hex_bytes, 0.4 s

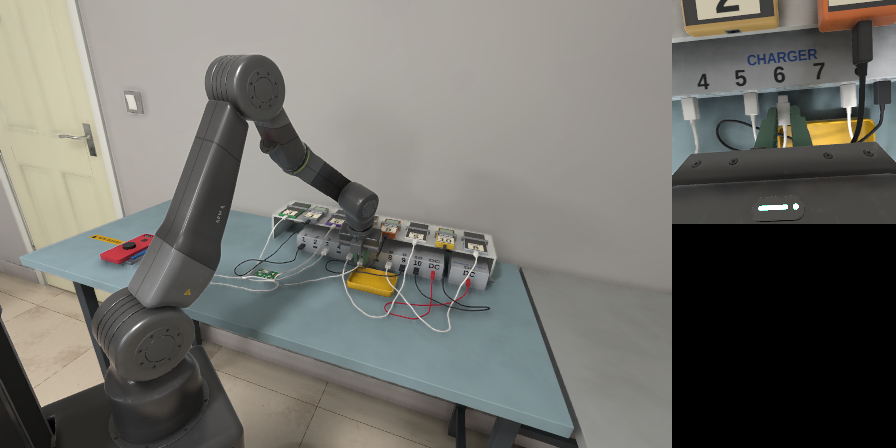R 99 468 829, 12 92 36, 94 0 -33, 15. Base. Camera 505, 2 40 92, 100 -5 0

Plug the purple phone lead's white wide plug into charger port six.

87A8008317EF8107FBFFF800800800
